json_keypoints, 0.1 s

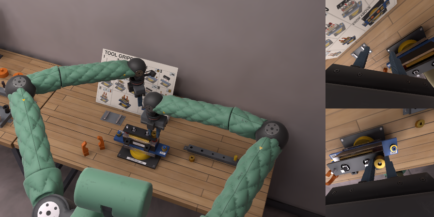R 655 114 174, 0 0 -100, -2 -100 0, 26. L 812 262 189, 0 0 -100, -78 -63 -1, 52. Base. Camera -379 -325 1566, 63 24 -74, 36 -93 0
{"right": {"points": [654.4, 113.7, 293.6, 655.1, 136.4, 173.6, 654.0, 90.9, 173.7]}, "left": {"points": [811.0, 261.5, 309.3, 783.4, 239.1, 189.1, 839.6, 284.6, 189.5]}, "base": [0.0, 0.0, 0.000]}

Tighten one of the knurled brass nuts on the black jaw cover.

{"right": {"points": [652.6, 113.9, 293.3, 657.6, 122.4, 173.3, 647.7, 105.0, 173.3]}, "left": {"points": [810.8, 261.6, 309.4, 783.3, 239.1, 189.2, 839.5, 284.7, 189.6]}, "base": [-0.1, 0.0, 0.000]}
